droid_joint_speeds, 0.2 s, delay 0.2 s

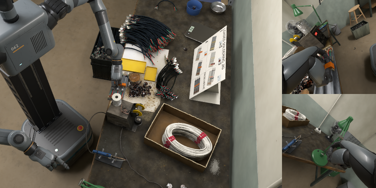R joints 8 81 -49 120 -7 -30 85, 517 -269 959, 27 5 -96, 94 18 27, 0, tips 35 77 94, 30 110 121, 6 40 64, -13 37 60. L joints -22 73 -29 109 101 -16 -63, 317 346 769, 6 -6 -100, -68 72 -9, 4, tips 15 -32 104, 25 -61 108, 6 -44 63, -14 -43 57. Torso joints 767. Base. Camera 1079 -409 2322, -32 44 -84, 76 64 4

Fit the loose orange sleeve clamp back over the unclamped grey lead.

[-0.08, 0.03, 0.05, 0.02, -0.07, 0.03, 0.06, 1.00, 0.000, 0.000, 0.000, 0.000, 0.000, 0.000, 0.000, 0.000, 0.000, 0.000, 0.000, 0.000, -0.04, 0.17, -0.03, 0.14, 0.03, 0.12, 0.06, 1.00, 0.000, 0.000, 0.000, 0.000, 0.000, 0.000, 0.000, 0.000, 0.000, 0.000, 0.000, 0.000, 0.002, 0.000, 0.000, 0.00]
